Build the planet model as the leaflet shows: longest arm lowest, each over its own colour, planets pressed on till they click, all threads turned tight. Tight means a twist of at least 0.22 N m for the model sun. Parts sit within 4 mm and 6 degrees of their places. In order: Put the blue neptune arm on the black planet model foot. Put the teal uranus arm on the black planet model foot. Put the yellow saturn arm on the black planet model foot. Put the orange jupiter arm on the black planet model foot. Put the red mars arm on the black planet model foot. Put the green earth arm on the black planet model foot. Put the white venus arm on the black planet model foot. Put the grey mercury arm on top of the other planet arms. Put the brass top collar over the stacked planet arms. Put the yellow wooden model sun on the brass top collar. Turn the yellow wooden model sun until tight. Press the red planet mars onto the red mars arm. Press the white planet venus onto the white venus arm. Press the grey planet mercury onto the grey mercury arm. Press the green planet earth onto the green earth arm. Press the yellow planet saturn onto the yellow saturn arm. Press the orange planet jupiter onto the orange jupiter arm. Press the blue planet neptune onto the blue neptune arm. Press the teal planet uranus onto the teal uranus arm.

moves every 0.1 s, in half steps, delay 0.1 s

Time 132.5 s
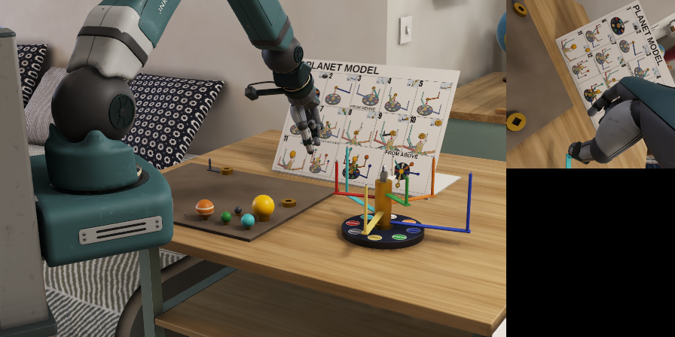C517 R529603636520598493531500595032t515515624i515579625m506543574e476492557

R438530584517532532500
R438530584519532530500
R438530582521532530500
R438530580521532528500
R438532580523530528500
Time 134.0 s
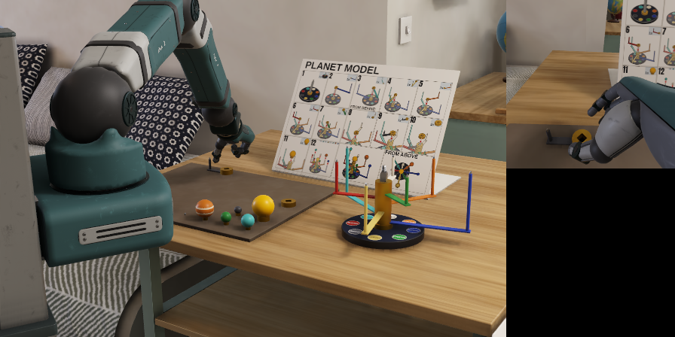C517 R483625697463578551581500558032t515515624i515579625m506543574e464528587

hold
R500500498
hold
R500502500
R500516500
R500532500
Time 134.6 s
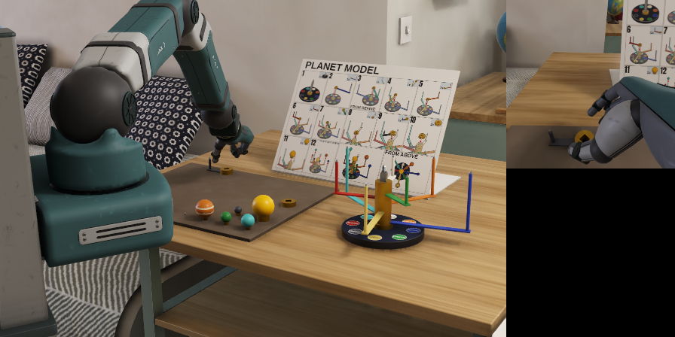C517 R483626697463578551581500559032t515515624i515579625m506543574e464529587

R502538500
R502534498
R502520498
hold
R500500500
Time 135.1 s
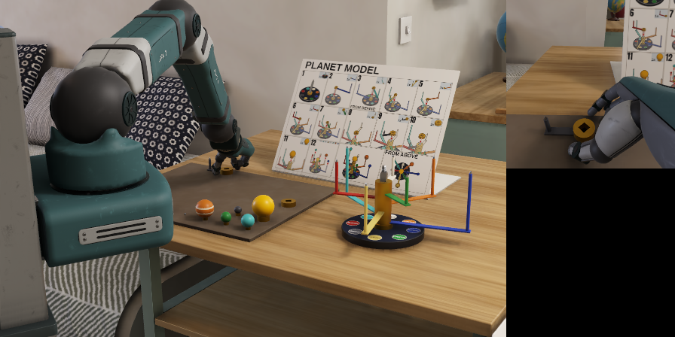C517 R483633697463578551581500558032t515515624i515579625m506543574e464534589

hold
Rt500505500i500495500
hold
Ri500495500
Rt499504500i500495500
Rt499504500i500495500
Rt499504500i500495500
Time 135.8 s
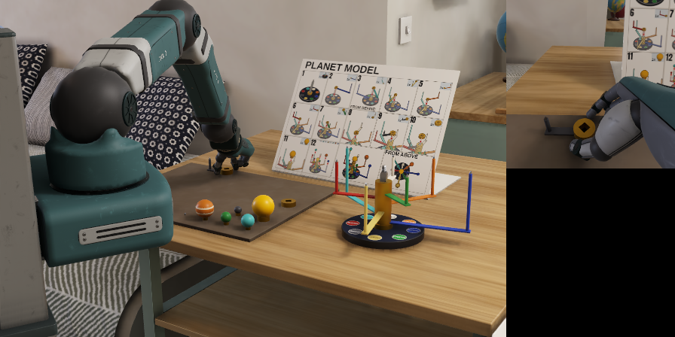C517 R483633697463578551581500558023t516520625i515572625m506543574e464534589

Rt500505500i500495500
Rt500505500i500495500
Rt500505500i500495500
Rt499502499i500498499
R500500500498498500500t500504499i501496499m500500498
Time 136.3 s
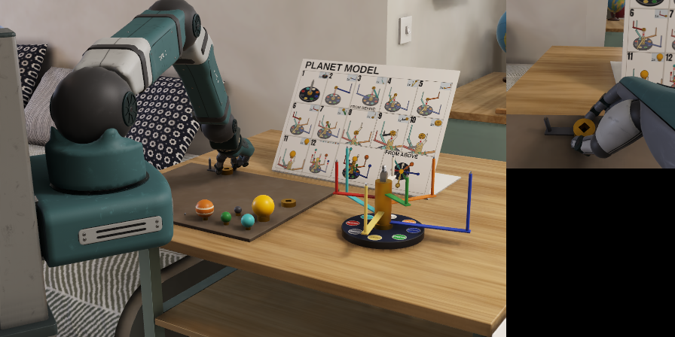C517 R483633697463578551581500558017t516524625i515568626m506543574e464534589

R500498502489490491500m500500497
R499496506478480482500t500506499i501494499
R497496508470470473500m500500497
R497496508469462469500
R495496506473458467500
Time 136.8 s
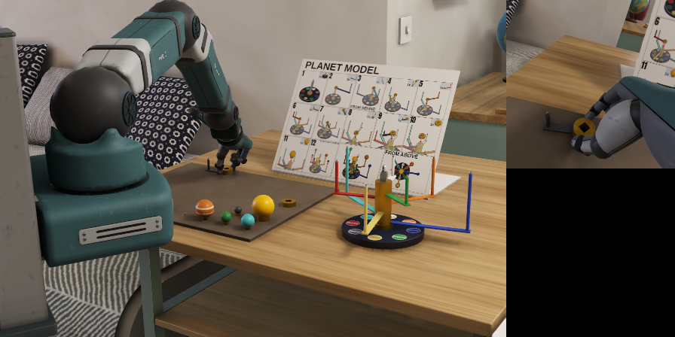C517 R483633698469590531570500571016t516524624i516567625m507544571e464535589

R495496506475456467500t499505499i500495499m500500498
R493498505479454468500
R493498505483452466500
R494498503487452467500
R492500503491452467500
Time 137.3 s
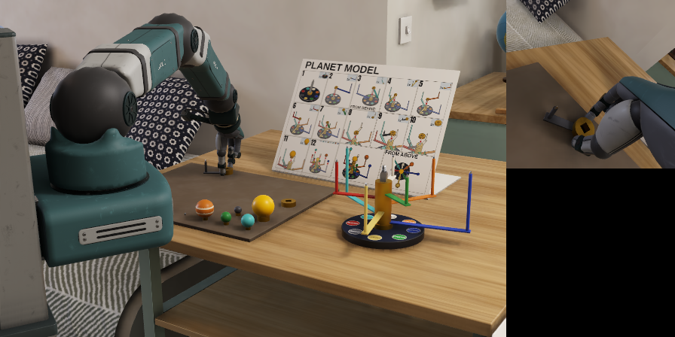C517 R482633698491600503534500594016t516524624i515567625m507544568e463541590

R492500501493454469500
R494500499495460471500
R496500500498476484500
hold
hold
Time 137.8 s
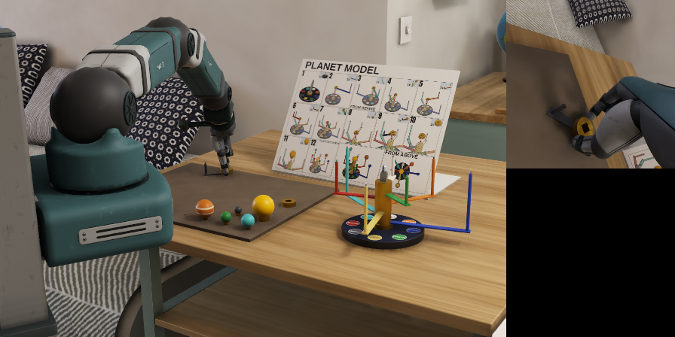C517 R482633698513599499503500600016t515525624i515567625m507544568e461543591

hold
R500498500t500502500i500497500
Rt501500500i500499500
Rt500498500i500502500
R500496500502502502500t500496500i500504500
R502490498501512508500t499490500i500511500m500500502
R504484498502524518500t500491500
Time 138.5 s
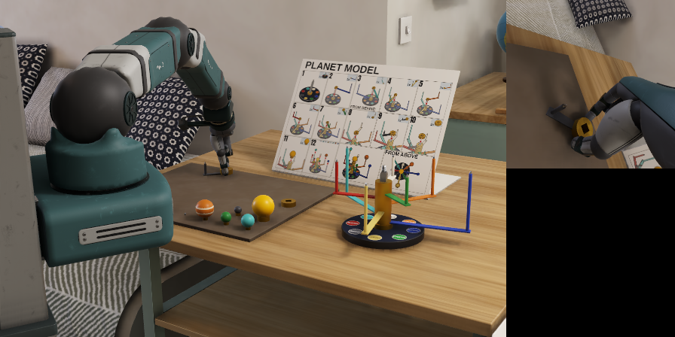C517 R481632698512599500505500600021t515521625i515570626m507544568e461542591

R506488499505540529500t500495500m500500504
R508496499509550535500m500500504
R508508499507540527500
R504516496504524517500
R502514498
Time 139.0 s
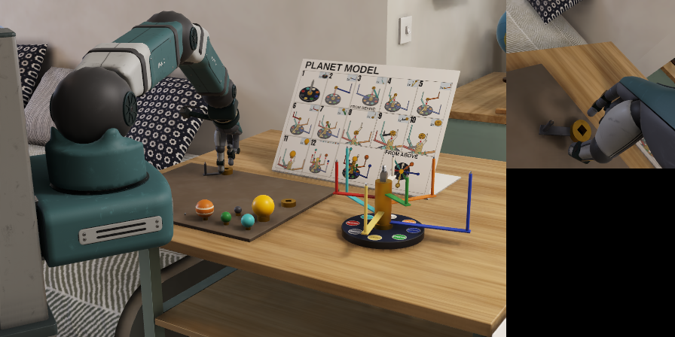C517 R482631698489599504537500593032t515515625i515579626m507543573e463541590

Rm500500501
hold
hold
Rt500506500i500494500
Rt500505500
Rt500505500i500494500
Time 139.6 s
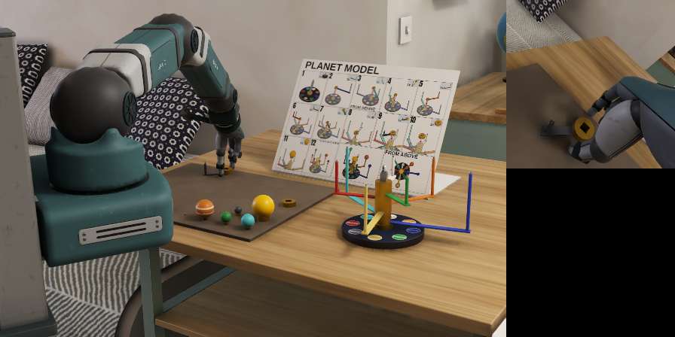C517 R482633698487599505540500592028t515517625i515576626m507543574e463541590

Rt500505500i500493500
Ri500493500
Rt500505500i500493500
Rt500505500i500493500
Rt500502500i500498500
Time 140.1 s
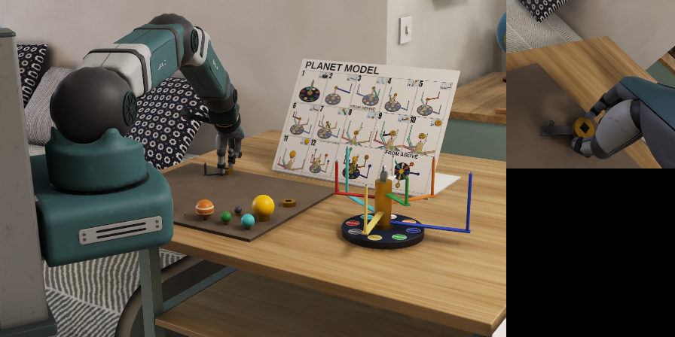C517 R482633698487599505540500592018t515523625i515567626m507543574e463541590

Rt500504499i501494498m500500499
Rm500500497
R498500500499490494500t500507498i501492498
R496500502494474481500t500507499m500500497
R494500501493460471500m500500497
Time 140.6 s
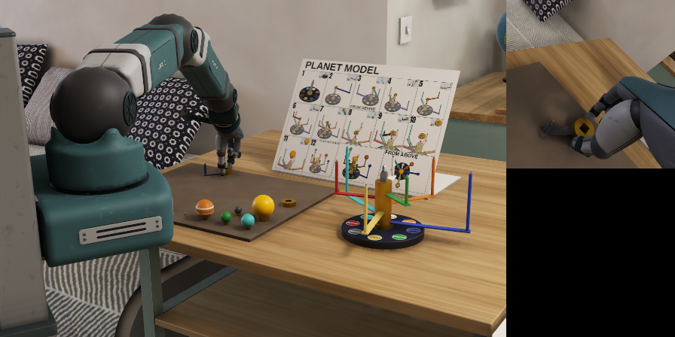C517 R482633698491600504535500594017t515523624i515566625m507544572e463541590

R494500501493452467500
R492500499496450463500
R492500499498450464500
R490502497502450462500
R492502495506452460500
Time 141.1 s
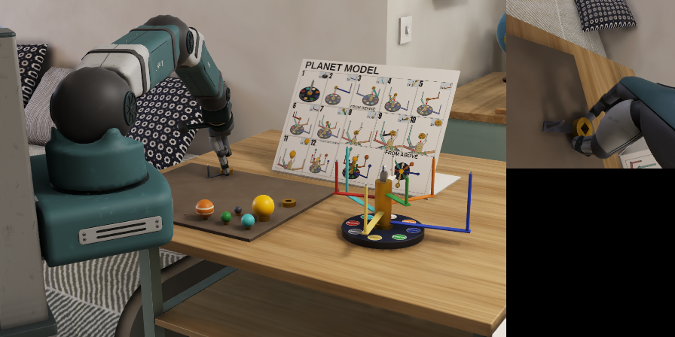C517 R481633698522598502492500600017t515524625i515566626m507544569e461542591

R493502493510454459500
R493504493514456459500
R495504493516462461500
R497504494515470465500
R496504496512480475500
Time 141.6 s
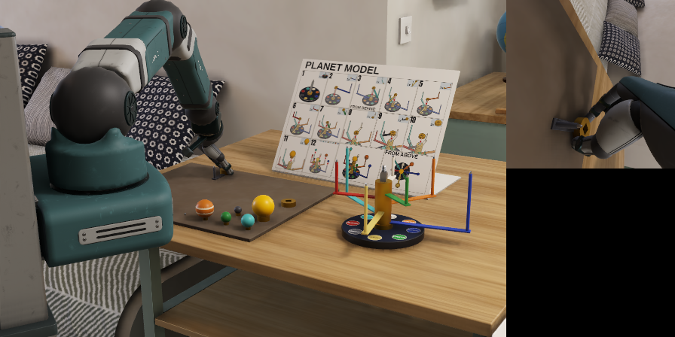C517 R481633698551582526454500589017t515523625i515566626m507544569e458535590

hold
hold
hold
Rt501511498i501490498m500500499
R500496500t502517496i502485496m500500498
R505480494t502519495i503482495m500500497
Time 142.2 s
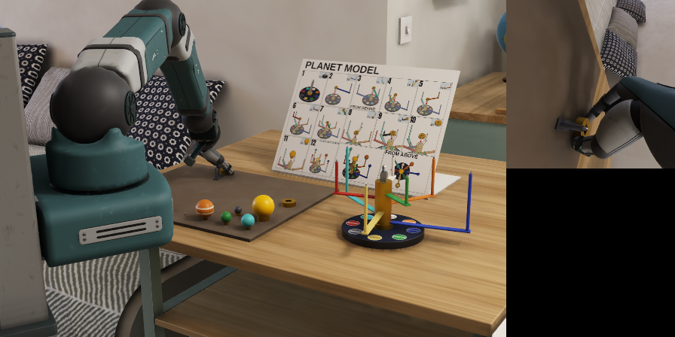C517 R481633697555577533449500586016t515523625i515565626m507544569e458534590

R511464487500502500500m500500497
R523460472502504500500m500500497
R532468457500506500500m500500497
R548470438500510500500
R560466425500512500500
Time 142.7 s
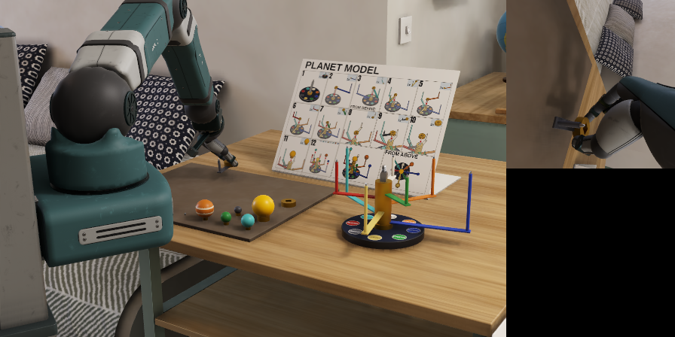C517 R485626692556577532451500587015t516525624i516565626m507544565e459524587

R566464416500514500500m500501499
R569464414498514500500
R571464414498514500500
R571464414498516500500
R571464414500516500500
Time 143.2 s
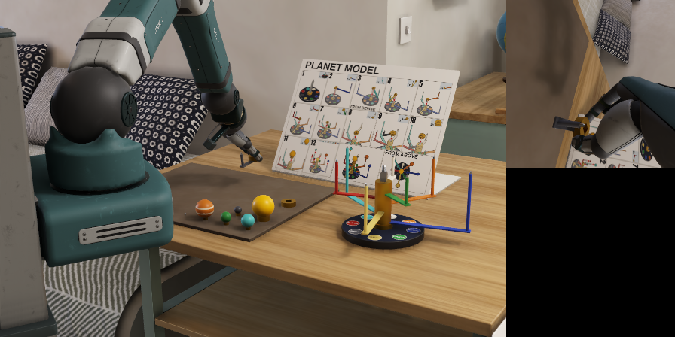C517 R501617671559577525462500592016t516525624i516565626m507545563e466508577

R571464414500516500500
R571464414498518500500
R573464415498518500500
R573464413498518500500
R571464412498518500500
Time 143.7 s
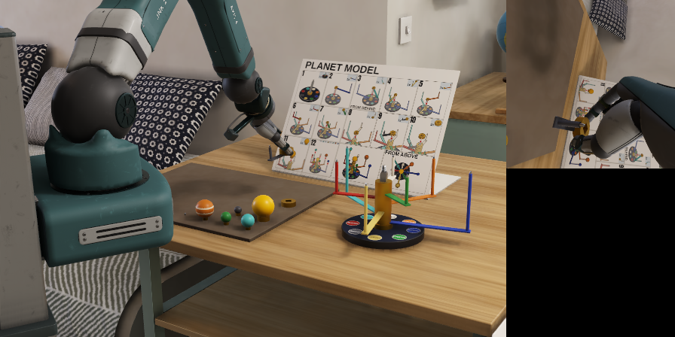C517 R520606646563577515477500597016t516525624i516565626m507545563e472493561

R571464414500520500500
R573464415500520500500
R573464415498520500500
R571464414498520500500
R571470414500520500500
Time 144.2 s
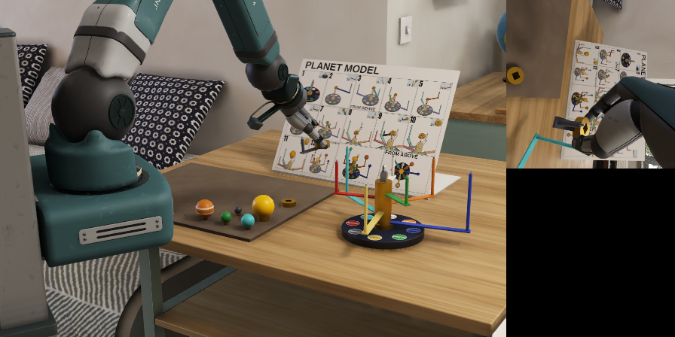C517 R535598626564577505493500600016t516525624i516565626m507545563e474486550

R571476414500522500500
R571486412500522500500
R569494414498520500500
R559500427498518500500
R548506442500514500500
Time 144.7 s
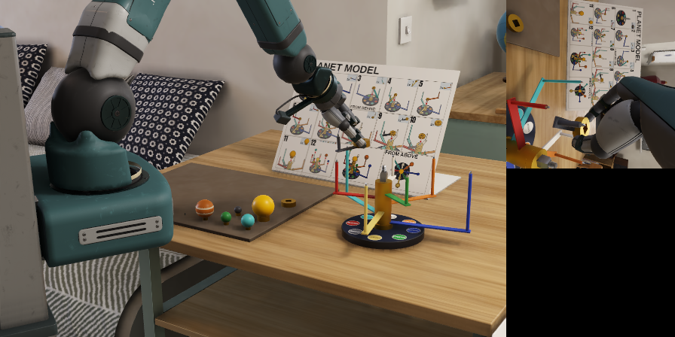C517 R552593604564577493511500599016t516525624i516565626m507545563e478482540

R532520459500510498500
R520530476
R511522489
R504508496500502500500
hold
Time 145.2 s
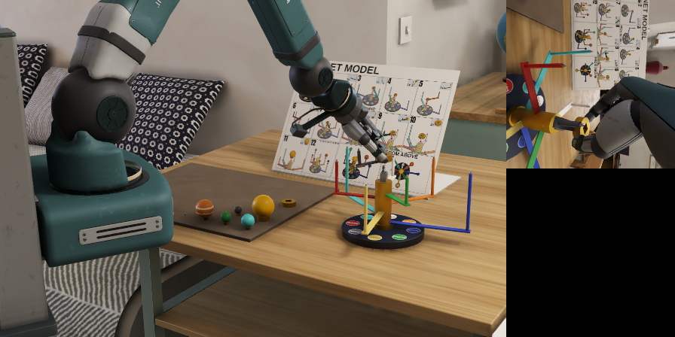C517 R560598595563576488519500598016t516525624i516565626m507545563e483484539

hold
R500508498
R500514500
R498516500
R498516500
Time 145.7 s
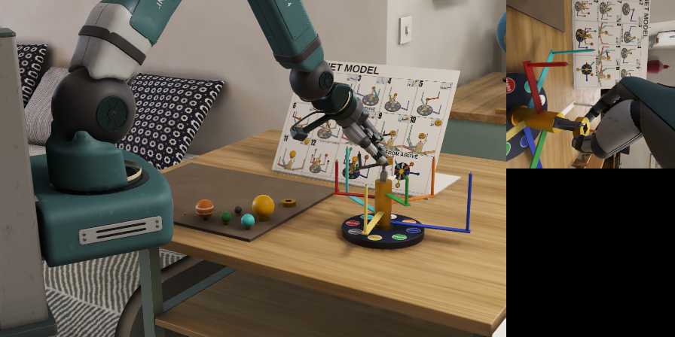C517 R560599594563577488520500598016t516525624i516565626m507545563e484485540

R500516500
R500514500
R500514500
R500514500
R500514500
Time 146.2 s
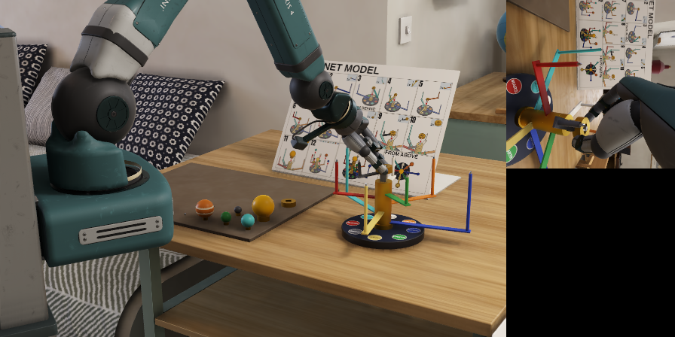C517 R560603594563577488520500598016t516525624i516565626m507545563e486487541

R500516500
hold
hold
hold
R500506498
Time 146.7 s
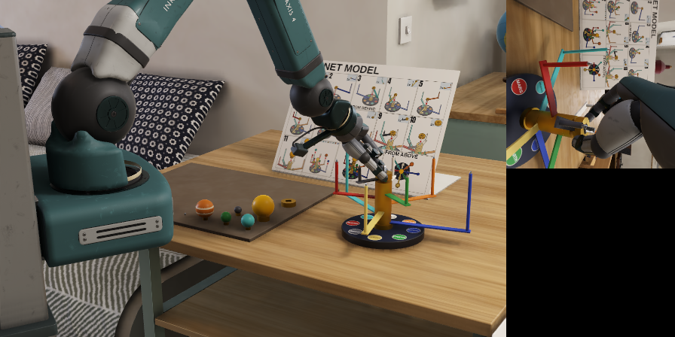C517 R560606594563577488520500598016t516525624i516565626m507545563e487489543

R500512498
hold
hold
R498502500
hold
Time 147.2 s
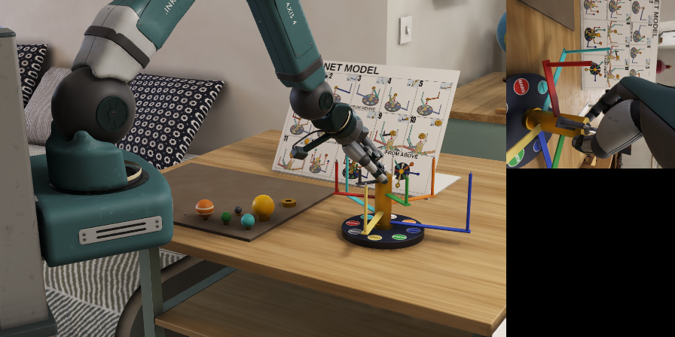C517 R560607594563577488520500598015t516525624i515566626m507545563e488490543

Rt502513497i502486496
Rt501504499i501495499
Rt500499500i500501500
Rt500497500i500503500
Rt500495500i500505500
Rt500488500i500514499m500499505
Rt500491500i500512499m500498507
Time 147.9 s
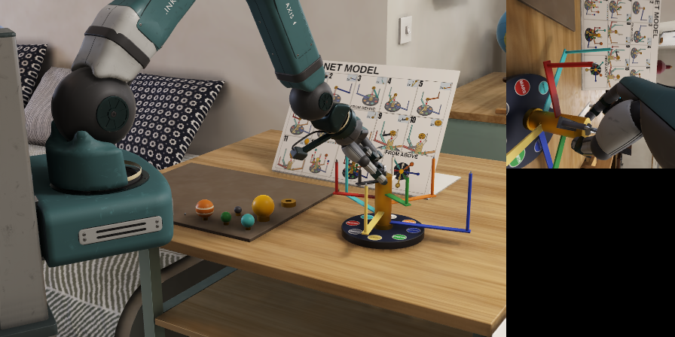C517 R560608594563577488519500598020t515522624i515569626m507545563e488490543

Rt500496500i500507499m499499509
hold
Ri500499500m499501504
hold
Rm500500502
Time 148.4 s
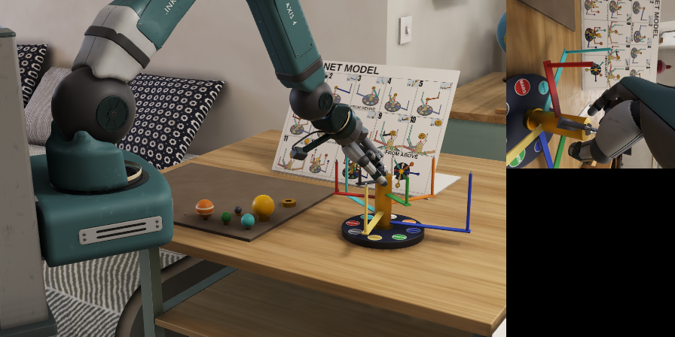C517 R560608594563577488519500598032t515515624i515579625m506543572e488490543

R500494500
R500472500
R498450502500500502500
R485442515501500508500
R469450531503502514500
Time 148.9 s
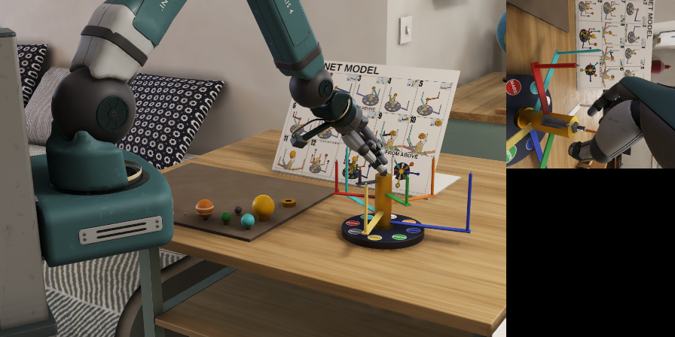C517 R558599596561578488520500598031t515515624i515579625m506543574e483485540

R451468549506504525500
R437488564507506531500
R429504573509510535500
R426518575509514535500
R429538573509516535500
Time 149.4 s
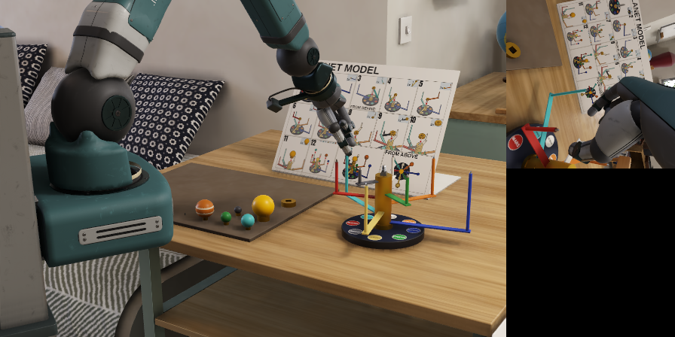C517 R542597612537592490527500596031t515515624i515579625m506543574e477484544

R431556570509518531500
R435570564511520529500
R438574560512520525500
R440574558512520525500
R444570555512520523500
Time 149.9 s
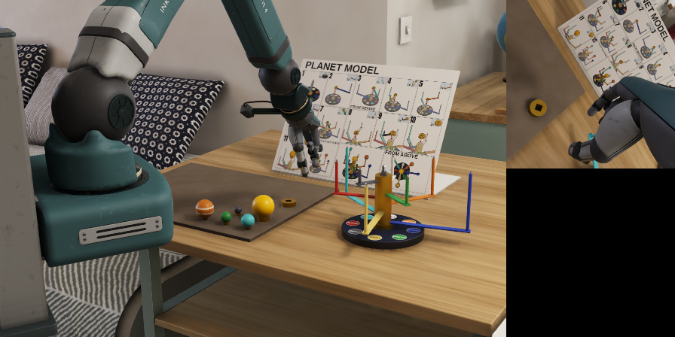C517 R525615628510599494544501590031t515515624i515579625m506543574e478494558

R456558542510518517500
R467540529509512513500
R480520516505506507500
hold
R498500502
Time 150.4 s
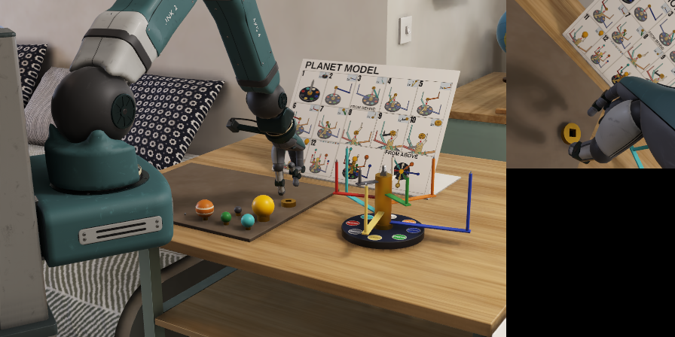C517 R517625635500600500552500585031t515515624i515579625m506543574e479500565

hold
R500502500
R500516500
R500532500
R500540500
R500536500
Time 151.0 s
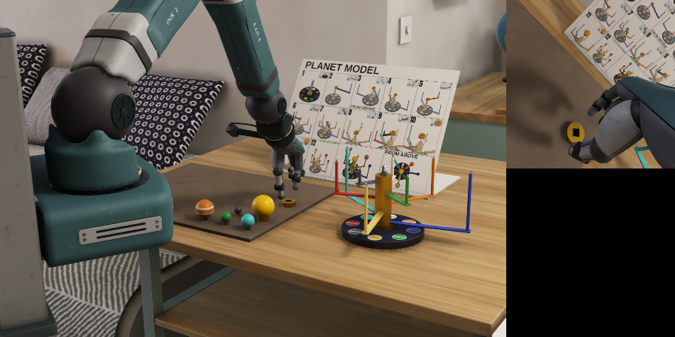C517 R517628635500600500552500585031t515515624i515579625m506543574e479503566

R500520498
R500506500
hold
hold
Rt500505500i500495500
hold
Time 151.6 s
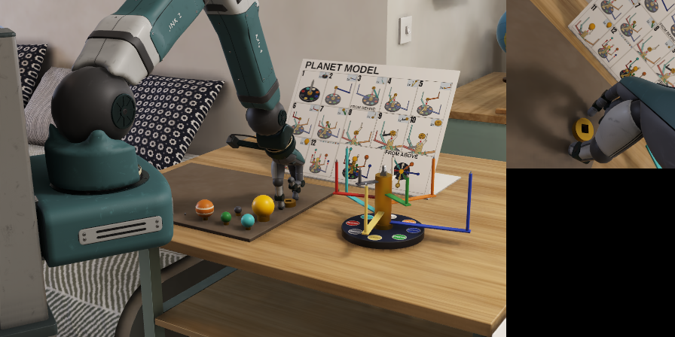C517 R517633635500600500552500586031t515516625i515578625m506543574e481506568

Rt500505500i500495500
Rt500504500i500495500
Rt500504500i500495500
Rt500504500i500495500
Rt500504500i500495500
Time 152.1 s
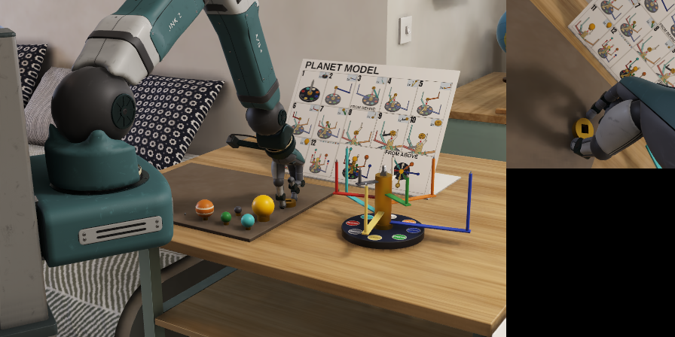C517 R517633635500600500552500586021t515522625i515572625m506543574e481506568

Rt500505500i500495500
Rt500505500i500495500
Rt500505500i500494500
Rt500503499i501495499
Rt500509497i501490497m500500497
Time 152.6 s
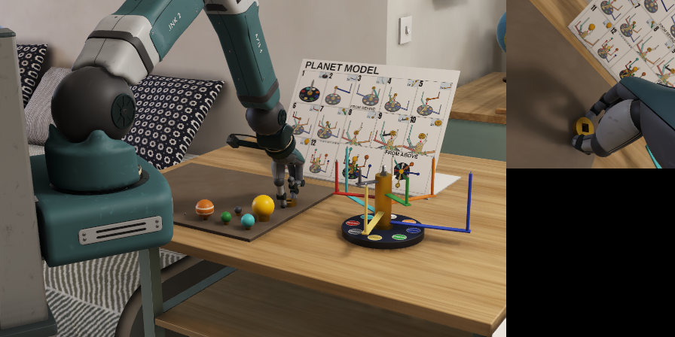C517 R517633636500600500552500586016t515526625i515569626m506543574e481506568

Rt501515495i502484495
Rt501516496m500500497
R500498498i502485496m500500497
R504480496500502500500m500500497
R509462495m500500497
